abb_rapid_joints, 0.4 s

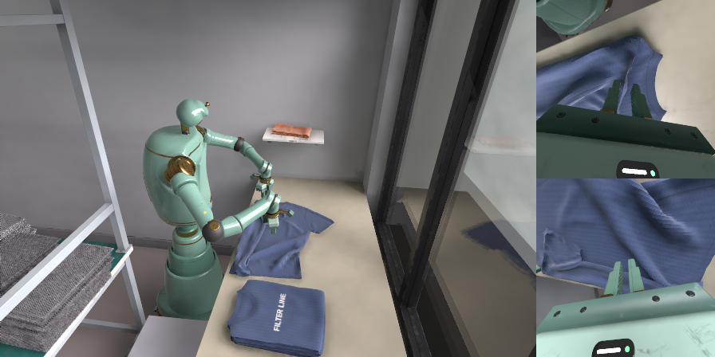R joints 48 52 -45 103 106 -104 -109, 472 -263 935, 8 26 -96, 2 -96 -26, 11. L joints 69 34 -86 96 96 -97 49, 456 154 856, 0 0 -100, 69 73 0, 20. Torso joints 362. Base. Camera 355 -1504 1877, 6 88 -47, 100 -7 1
T_ROB_R: MoveAbsJ [48.3,51.6,-45.5,103.0,105.8,-104.2,-109.4], vmax, fine, tool0;
T_ROB_R: g_MoveTo 11.1;
T_ROB_L: MoveAbsJ [69.3,34.4,-86.4,95.9,96.3,-96.9,49.0], vmax, fine, tool0;
T_ROB_L: g_MoveTo 20.3;
Set_torso [362.0];
Set_base [0.0,0.0,0.0];

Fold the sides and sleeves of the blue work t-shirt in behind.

T_ROB_L: MoveAbsJ [74.0,30.1,-85.0,97.3,100.9,-100.3,45.9], vmax, fine, tool0;
T_ROB_L: g_MoveTo 13.3;
Set_base [0.1,0.0,0.0];
